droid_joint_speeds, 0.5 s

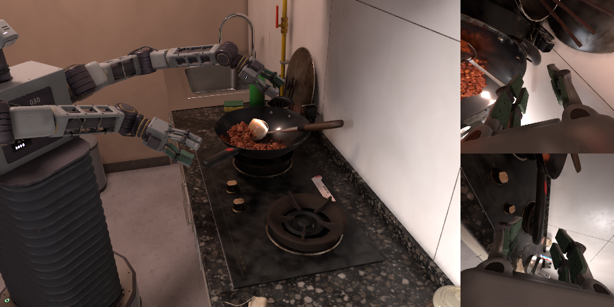R joints 113 2 -109 101 -141 62 21, 583 225 214, 83 35 -44, 46 3 89, 65. L joints 123 99 -112 93 70 -46 -9, 600 743 245, 79 27 -55, -4 92 39, 48. Torso joints 260. Camera 1324 -643 867, -49 71 -51, 84 55 -3

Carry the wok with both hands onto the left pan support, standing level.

[0.12, 0.16, 0.11, 0.45, 0.06, 0.26, 0.11, 0.42, 0.15, 0.24, 0.15, 0.41, -0.11, -0.36, 0.08, 0.57, 0.000]
